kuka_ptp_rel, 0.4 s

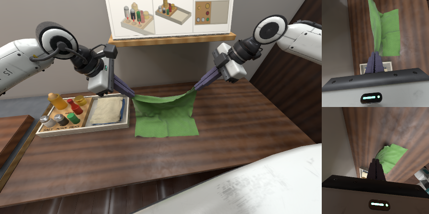R joints 90 80 -80 113 102 -71 128, 466 -305 986, 32 37 -87, -95 17 -28, 2. L joints 85 25 -74 93 -93 74 -37, 516 -22 986, 18 -46 -87, -95 17 -28, 2. Torso joints 338. Base. Head -19 49. Camera 144 -25 1305, 62 -21 -75, -32 -95 0

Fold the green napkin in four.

R: PTP_REL {A1 -0.67, A2 -1.93, A3 -5.04, A4 -2.44, A5 -4.50, A6 7.13, A7 -1.82}
R: GRIP(0.0)
L: PTP_REL {A1 -2.57, A2 -1.11, A3 -1.95, A4 -2.92, A5 -5.03, A6 -5.04, A7 -2.83}
L: GRIP(4.5)
SET_torso({t1 -1.4})
